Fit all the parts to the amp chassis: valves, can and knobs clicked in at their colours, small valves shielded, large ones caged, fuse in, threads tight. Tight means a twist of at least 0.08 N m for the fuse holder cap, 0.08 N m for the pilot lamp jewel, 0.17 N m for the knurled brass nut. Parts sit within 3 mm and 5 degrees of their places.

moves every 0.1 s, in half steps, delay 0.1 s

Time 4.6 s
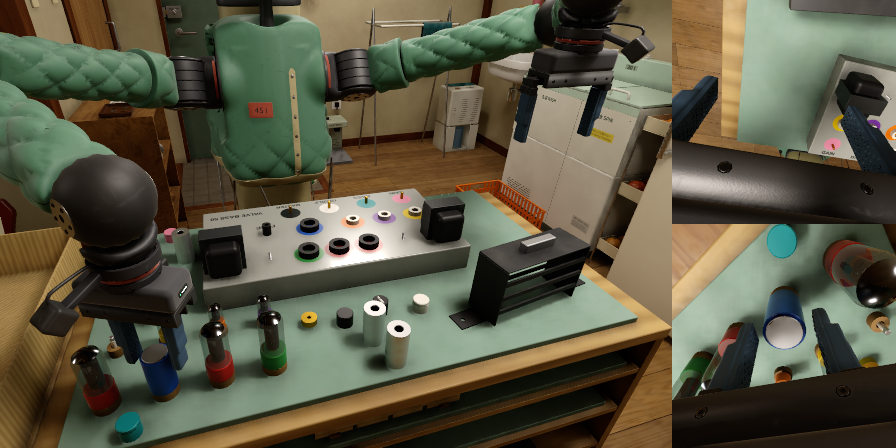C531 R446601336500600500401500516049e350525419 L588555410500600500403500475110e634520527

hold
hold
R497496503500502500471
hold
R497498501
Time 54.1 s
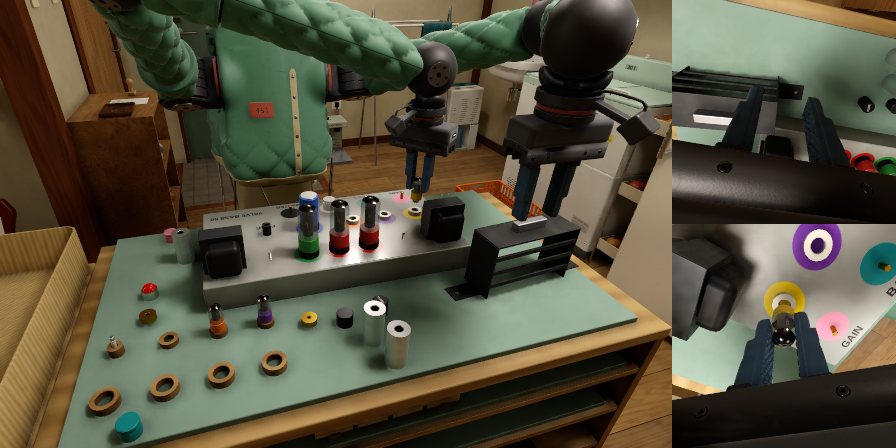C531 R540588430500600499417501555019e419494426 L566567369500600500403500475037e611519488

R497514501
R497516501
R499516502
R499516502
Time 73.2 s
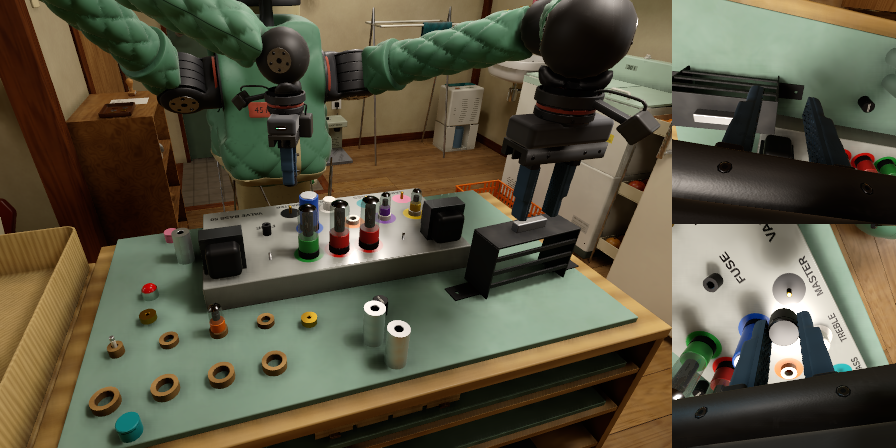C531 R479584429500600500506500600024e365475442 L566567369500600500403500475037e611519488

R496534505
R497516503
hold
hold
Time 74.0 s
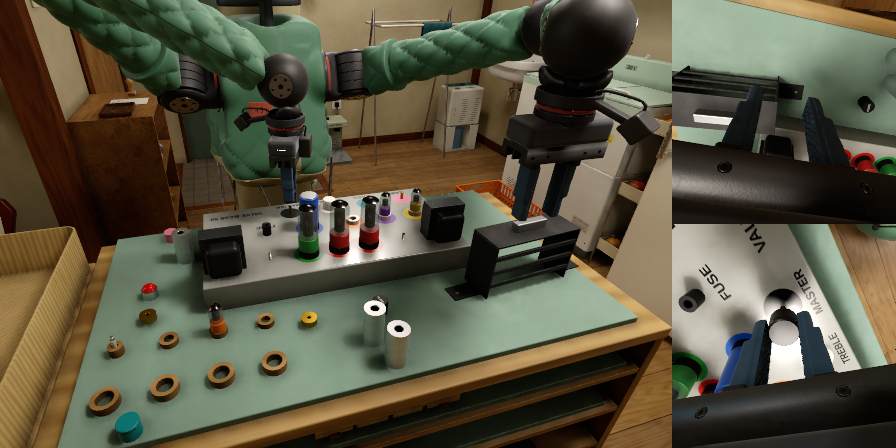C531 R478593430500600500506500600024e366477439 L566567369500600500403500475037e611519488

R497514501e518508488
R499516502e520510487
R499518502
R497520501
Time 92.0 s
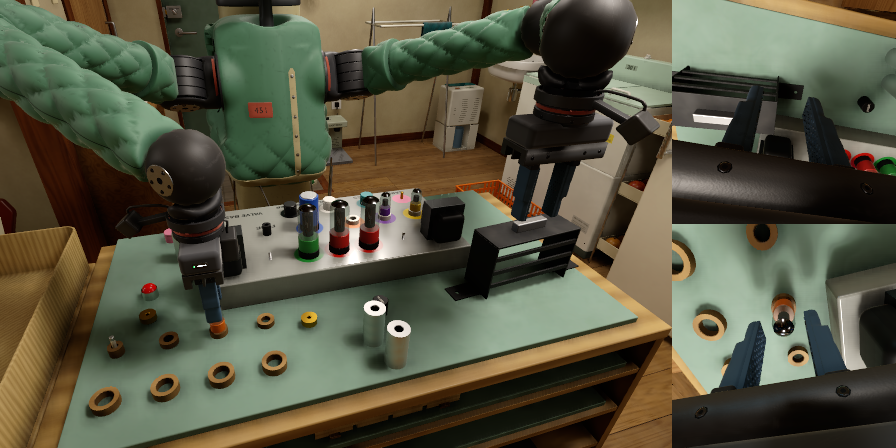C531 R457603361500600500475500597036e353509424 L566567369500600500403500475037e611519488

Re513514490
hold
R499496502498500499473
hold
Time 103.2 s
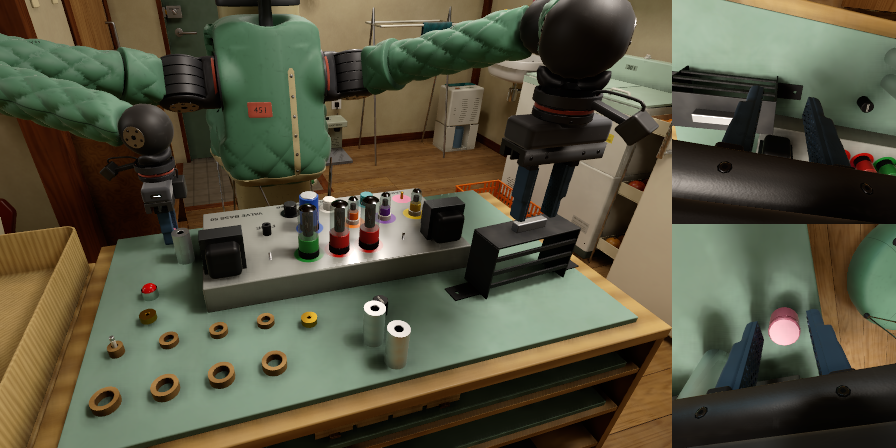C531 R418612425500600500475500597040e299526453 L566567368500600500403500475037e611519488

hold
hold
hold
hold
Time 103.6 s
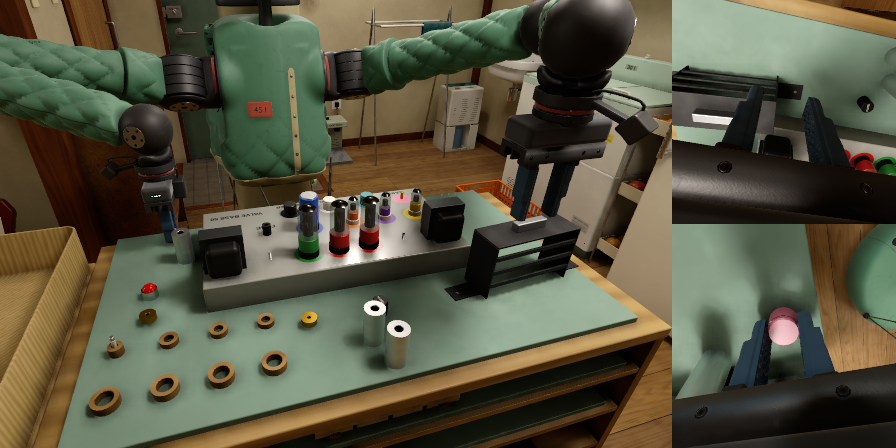C531 R418612425500600500475500597024e299527453 L566567368500600500403500475037e611519488

hold
R502478501
R506456502
R519434506
R535420510e536454484
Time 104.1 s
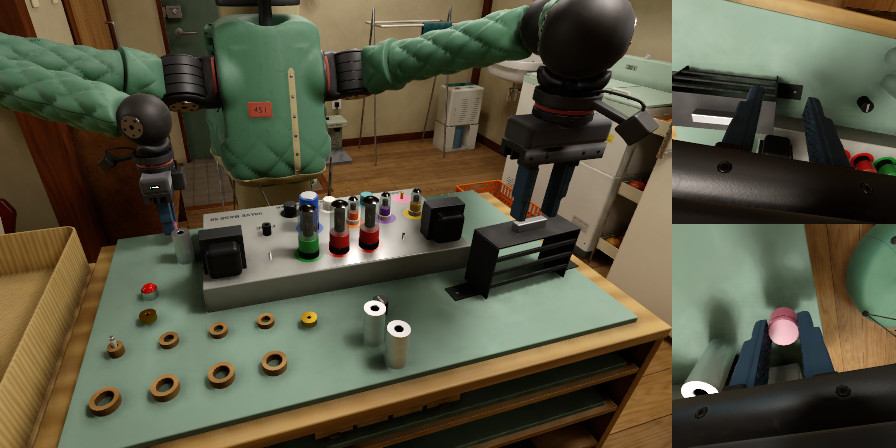C531 R419606425500600500475500597024e298525454 L566567368500600500403500475037e611519488

R559422513e558440469
R580436515e577440453
R592454518e591444446
R598468520e598450444
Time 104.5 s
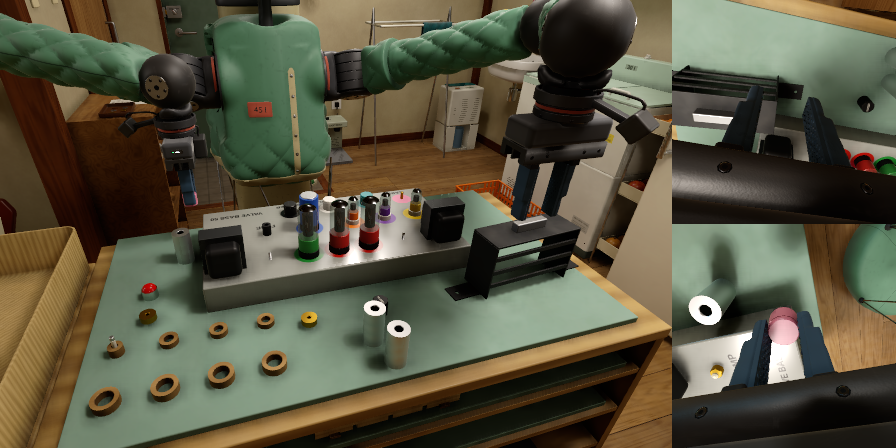C531 R433591427500600500475500597024e309514449 L566567369500600500403500475037e611519488

R598480520e602460444
R599484521e606466446
R603488522e612468448
R599488521e611474454
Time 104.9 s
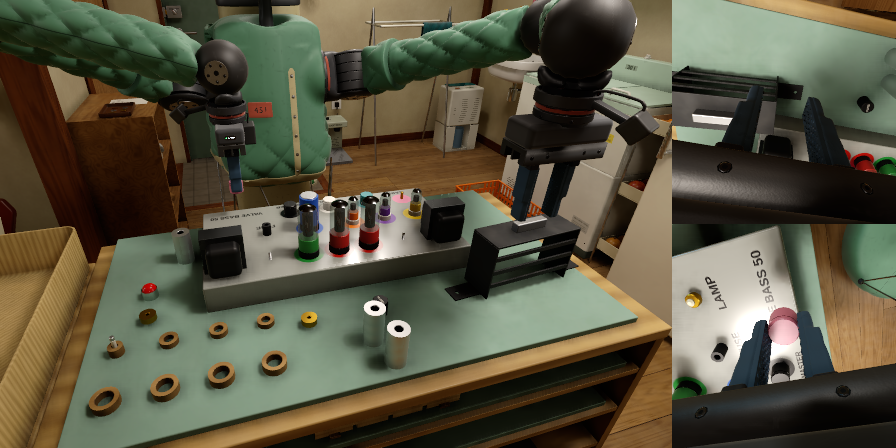C531 R455587431500600500475500597024e330502438 L566567368500600500403500475037e611519488

R602488520e611478459
R602490520e612482463
R599490521e610486467
R599488521e611490471
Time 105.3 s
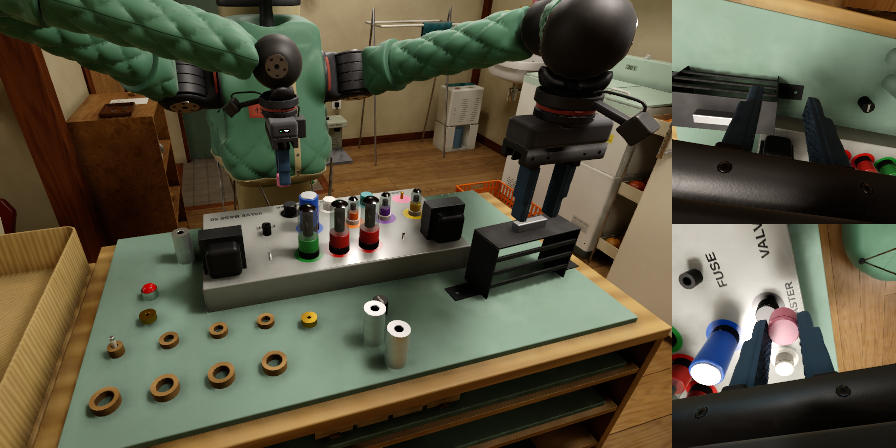C531 R478585435500600500475500597024e354495431 L566567369500600500403500475037e611519488

R598490520e608494477
R599492521e610498479
R601494521e611500482
R598496520e607504487
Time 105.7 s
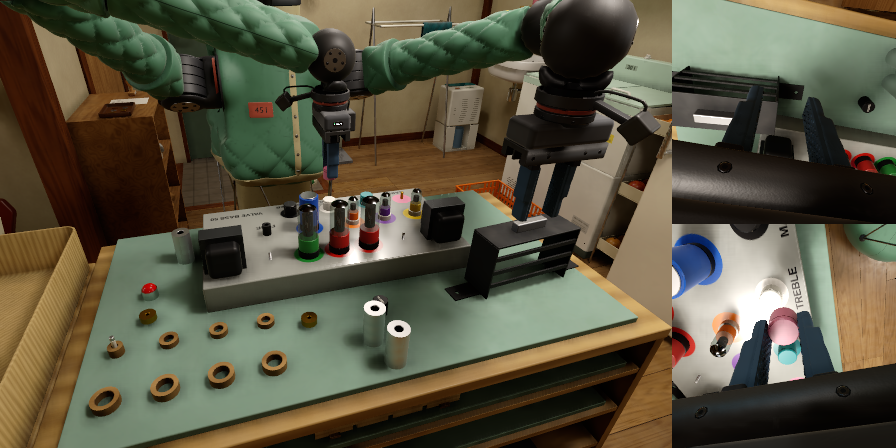C531 R500584440500600500475500597024e378491427 L566567369500600500403500475037e611519488

R598498520e608510489
R598500520e604514492
R594506518e604520494
R588514518e599524495
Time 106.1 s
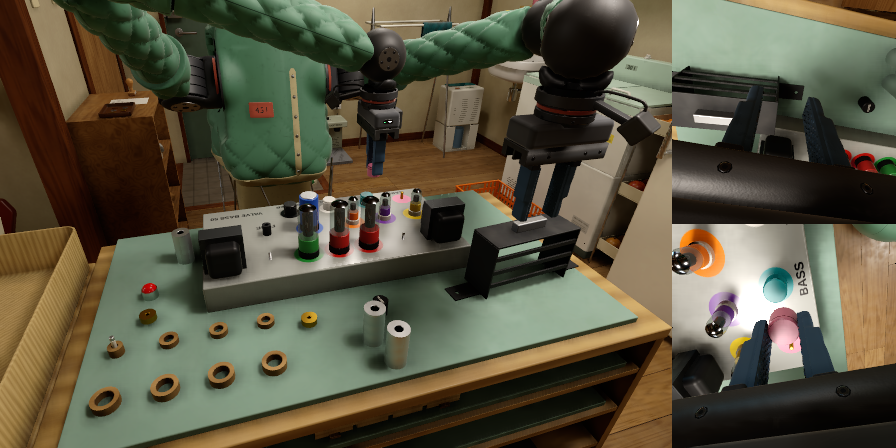C531 R523584444500600500475500597024e401490426 L566567369500600500403500475037e611519488

R566522513e578526495
R541526510
R517526505
R503522503
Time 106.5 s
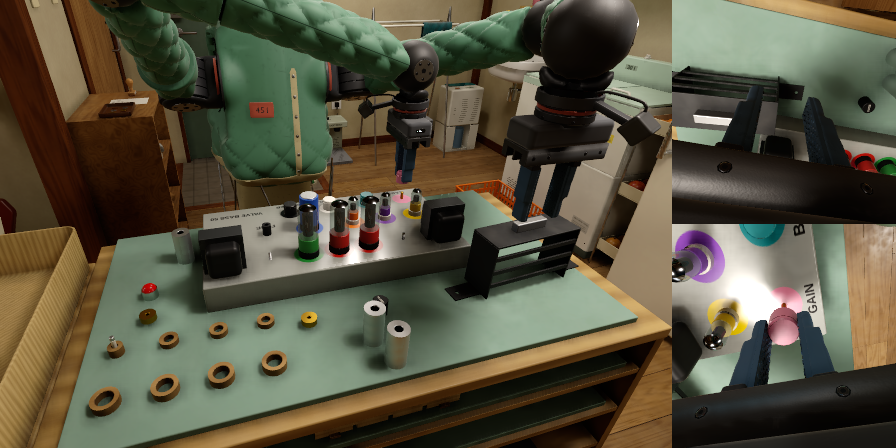C531 R536590446500600500475500597024e417493426 L566567369500600500403500475037e611519488

R497512501
hold
hold
hold
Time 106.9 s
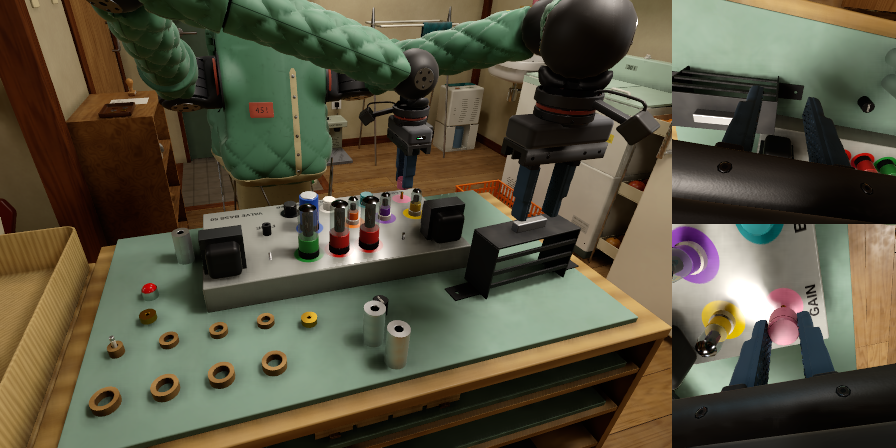C531 R536592446500600500475500597024e419495426 L566567369500600500403500475037e611519488

hold
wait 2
R493496501
hold
hold
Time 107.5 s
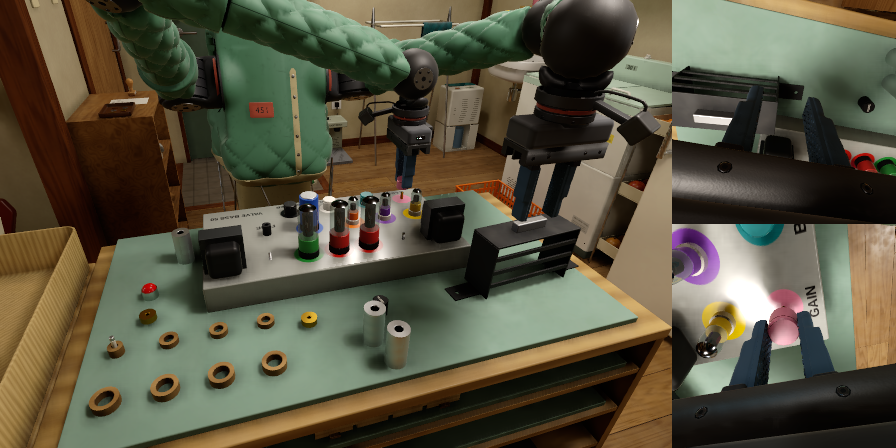C531 R536592446500600500475500597024e418495425 L566567369500600500403500475037e611519488

hold
R499502502
R500506500
R499512502
R497514501
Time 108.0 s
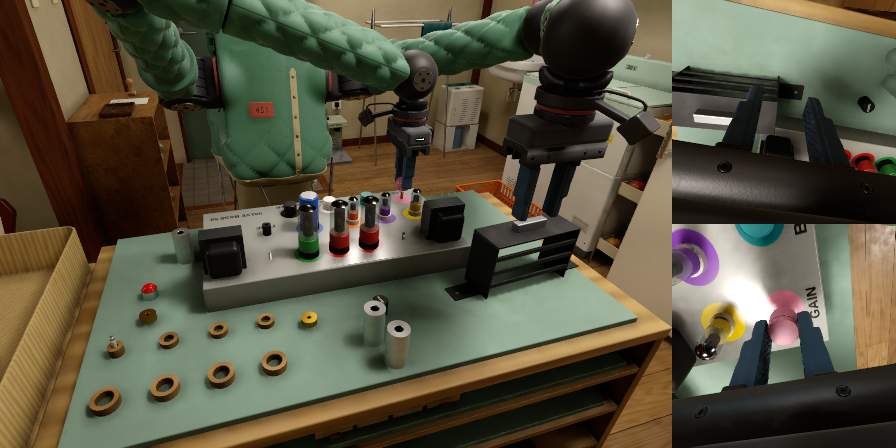C531 R536593446500600500475500597024e419495425 L566567369500600500403500475037e611519488

R497516501
R497516501
R497520501
R497518501
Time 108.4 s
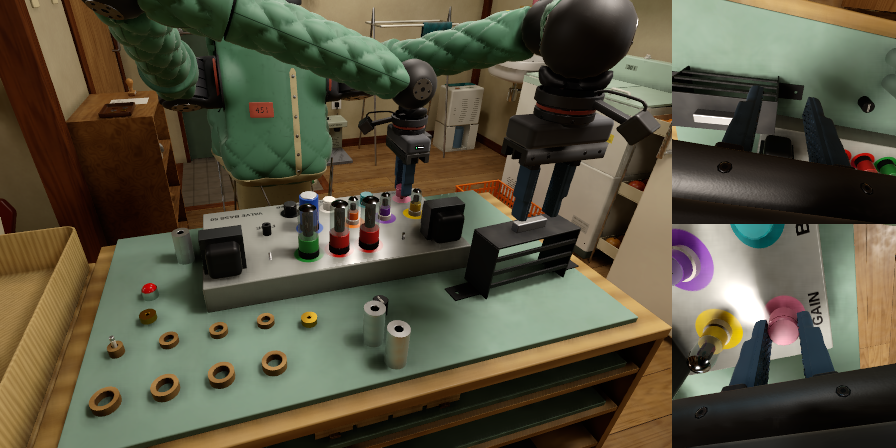C531 R536597446500600500475500597024e420497424 L566567369500600500403500475037e611519488

R497518501
R497524501
R497526501
hold
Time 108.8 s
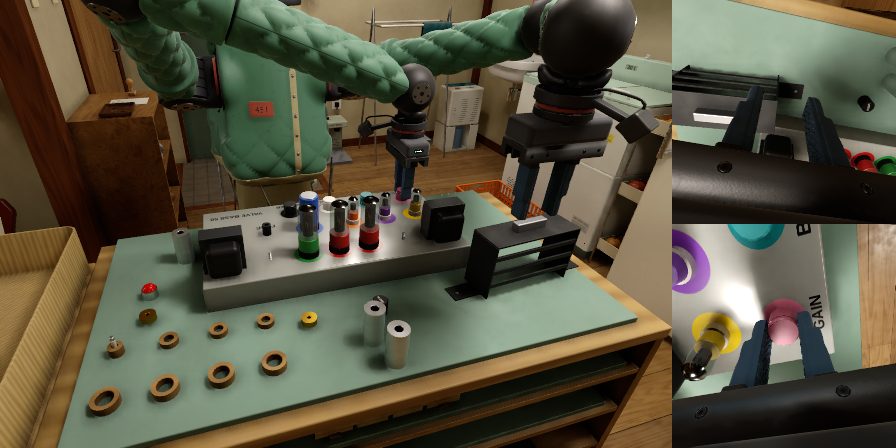C531 R536599446501600499475501597024e420498424 L566567369500600500403500475037e611519488

R497524501
hold
R497522501
R497508501
R497496501e504504500
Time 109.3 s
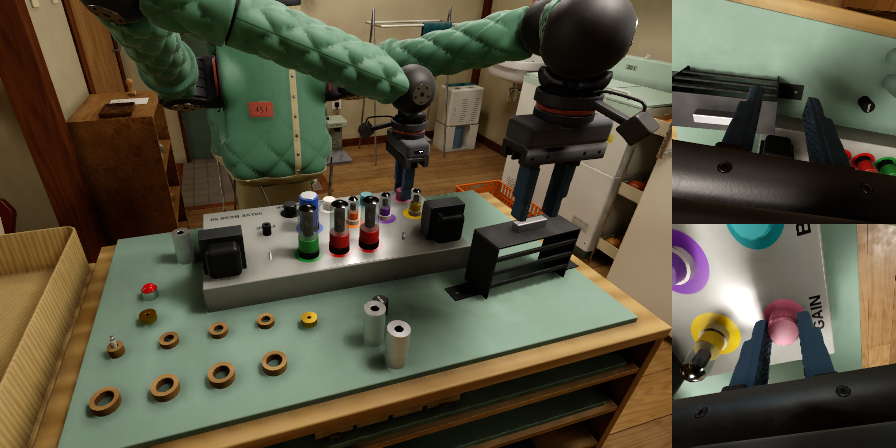C531 R536599446500600500475501597024e420499424 L566567369500600500403500475037e611519487

R497492501
hold
hold
hold
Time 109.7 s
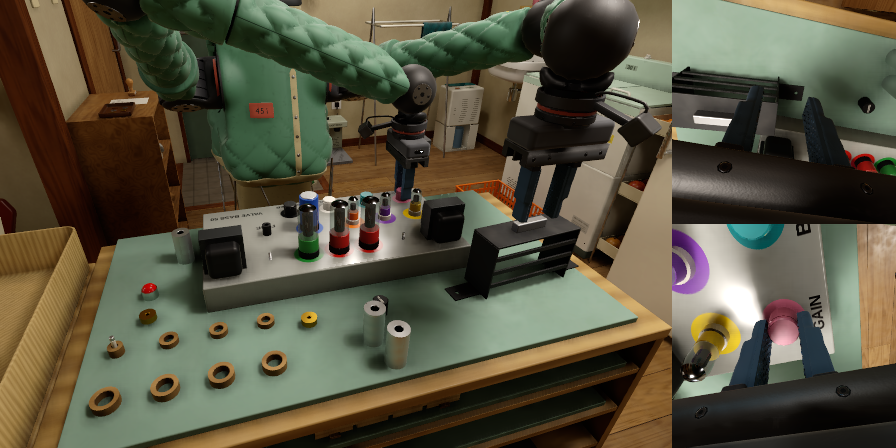C531 R536599446500600500475500597024e420498424 L566567368500600500403500475037e611519488

R497494501500500500512 L480504496
L462512487500500500509
R497496501 L439524475
R497498501 L421532466e449516439
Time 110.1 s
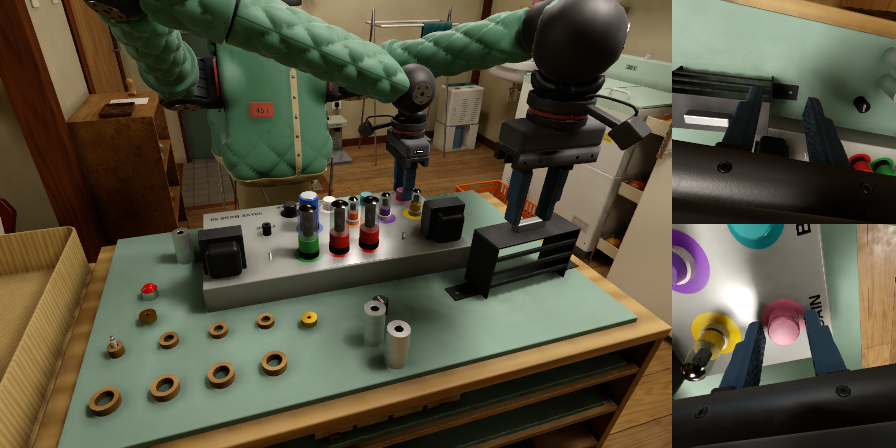C531 R536599446500600499475501597036e420497424 L563569367500600500403500475042e609520485

R494482500 L412536462e442516436
R487462499 L409534463e438522434
R466444493 L411536464e436530433
R444434484500500500509 L409540463e432530434
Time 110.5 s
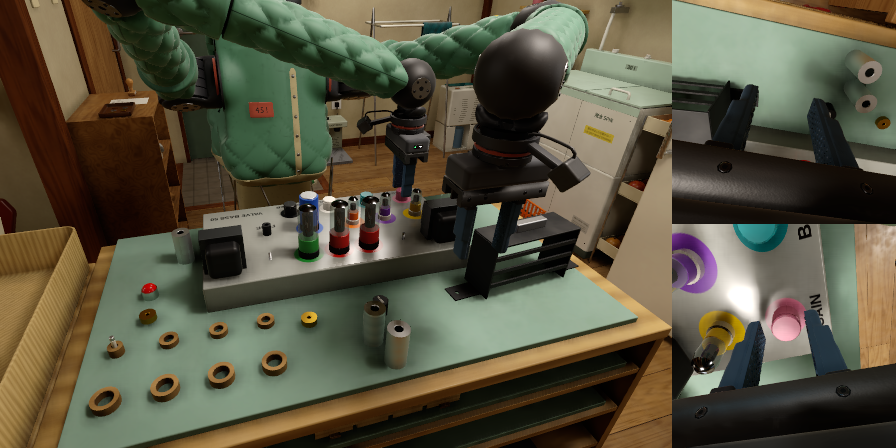C531 R535595445500600500475500597036e418496425 L545577359500600500403500475046e598521474

R424440474 L411544464e431534436
R411454469 L416546466e433536441
R405468468 L439546475
R405476468 L463538485
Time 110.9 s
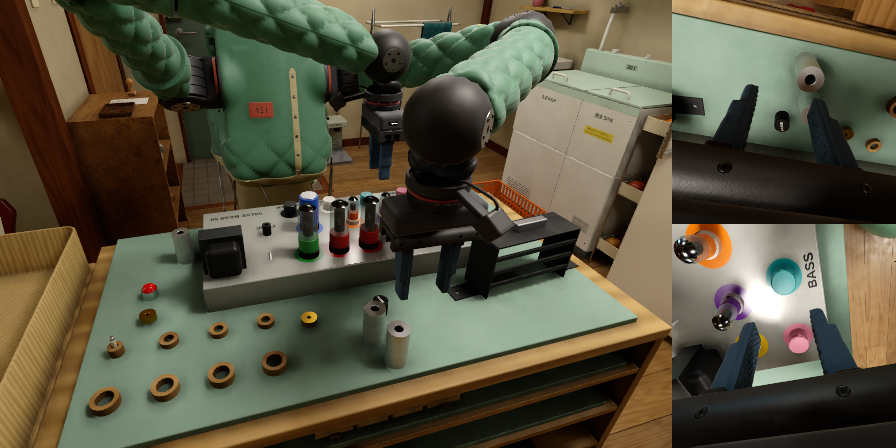C531 R520583440501600499475501597045e399491426 L526587351500600500403500475046e585526463

R405482468e404512498 L483530495
R401486467e404516502 L496522500
R399490466e402522504 L499510502
R401494467e405526507
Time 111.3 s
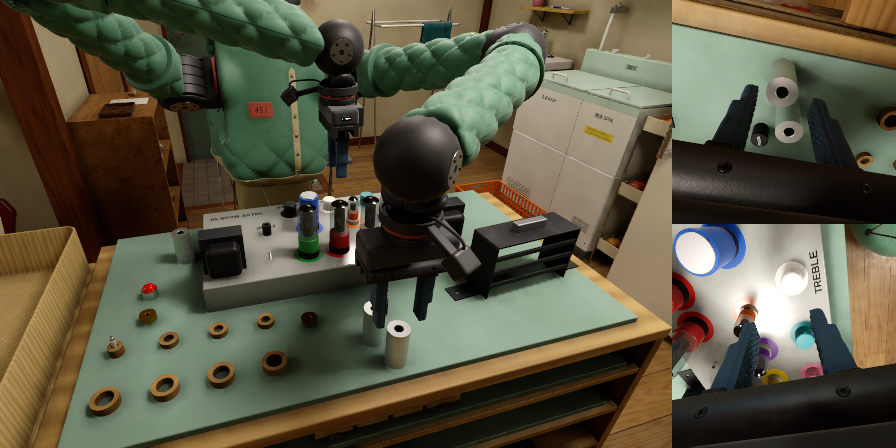C531 R499579432500600500475500597045e377491427 L521595348500600500403500475046e583529459

R402496465e406528509
R401498467e409532511
R402498465e410534515 L501496503
R401502467e413536519
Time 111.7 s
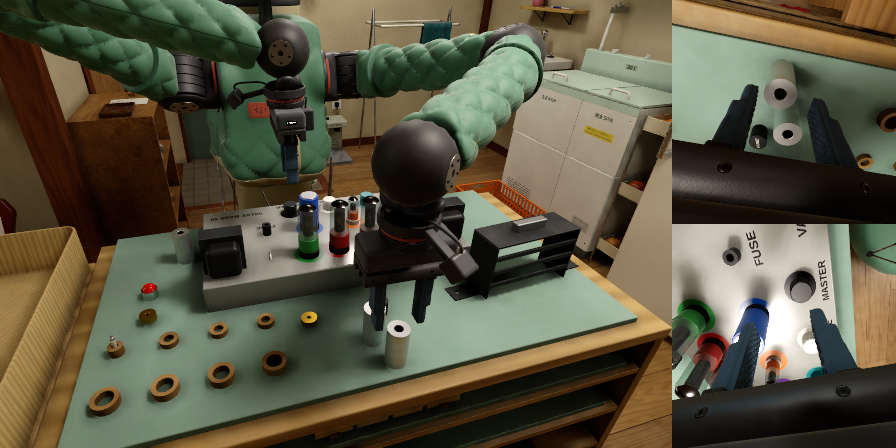C531 R477579424501600500475501597045e353495431 L520595348500600500403500475046e582530459

R405504468e416538520
R406506466e420540522
R405510468e424544523
R408516467e428544525
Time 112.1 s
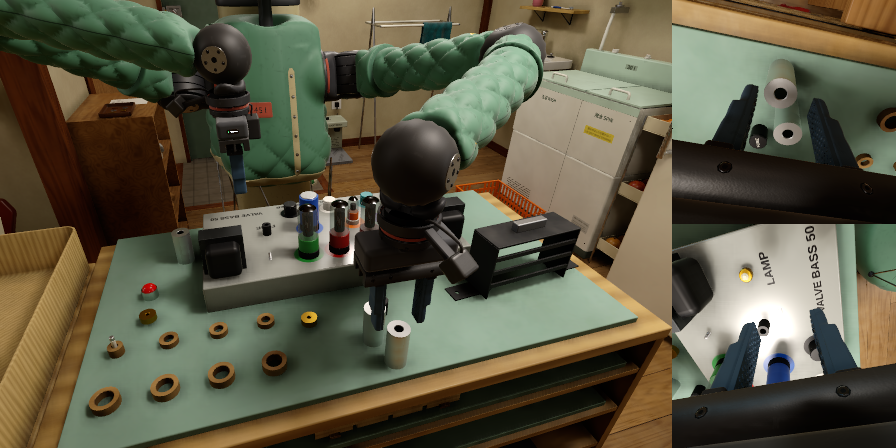C531 R455581416501600500475500597045e332503437 L520595348500600500403500475046e583530459

R409526468e432546524
R419534472e442548520
R443538481e464540509
R465542490
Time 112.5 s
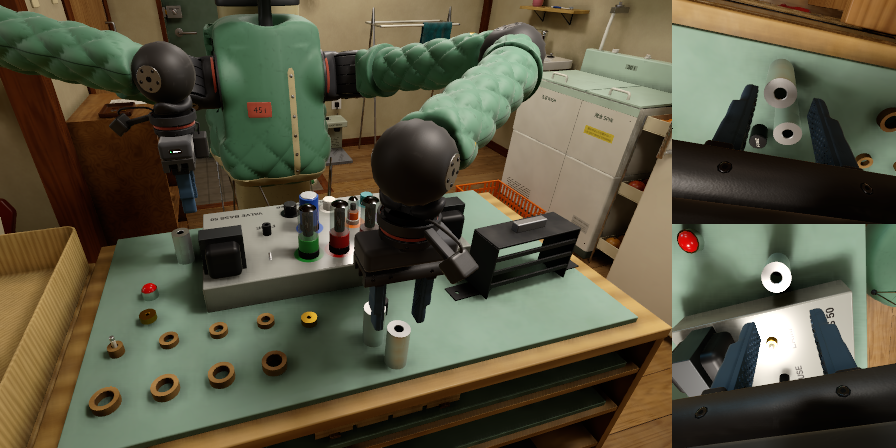C531 R435586409501600500475500597045e315512444 L520595348500600500403500475046e583530459

R486534497
R497526501
R501512503
hold
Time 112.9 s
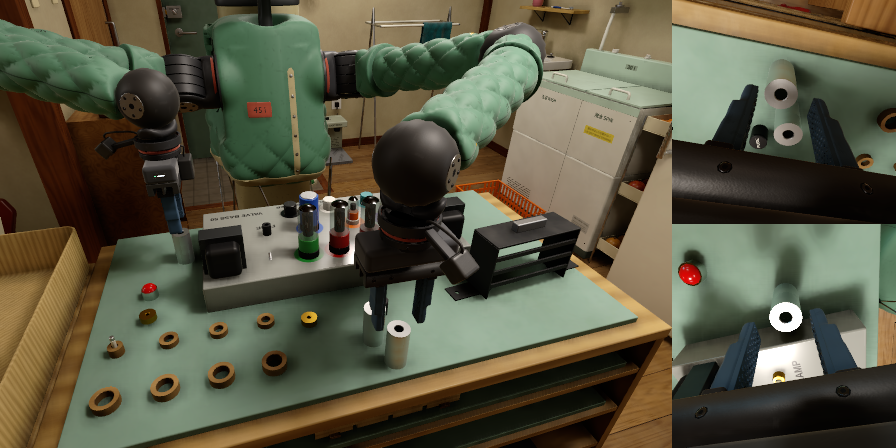C531 R430595407500600500475500597045e311517445 L521595348500600500403500475046e583530459

hold
hold
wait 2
R503496503 L503498503
R505496504 L505498504
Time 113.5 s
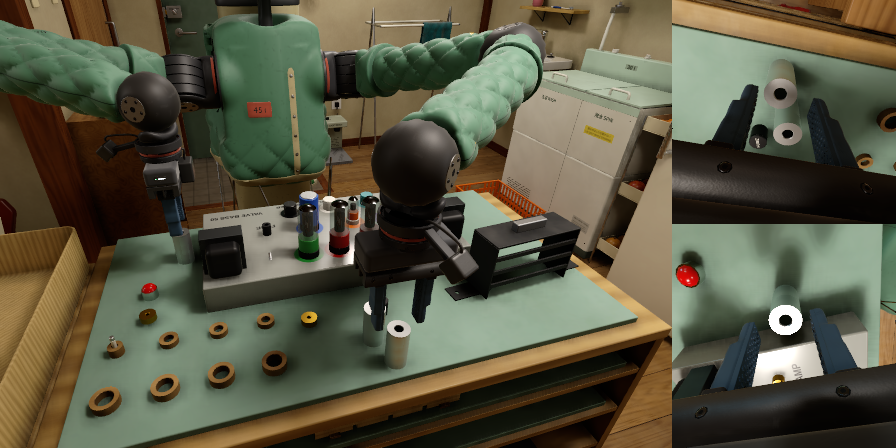C531 R430595407500600500475500597045e311517445 L520595348500600500403500475046e583530459

R505496504 L505496504
L503496503
hold
hold
L503516503
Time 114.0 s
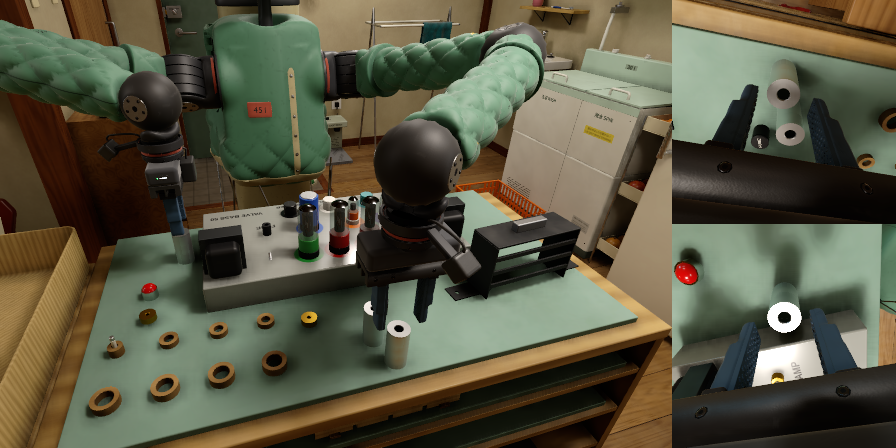C531 R431595408500600500475500597045e312517445 L521595348500600500403500475046e583530460

L503534503
R504498501 L503542503
L501538503e486524486
L501522503e486516488
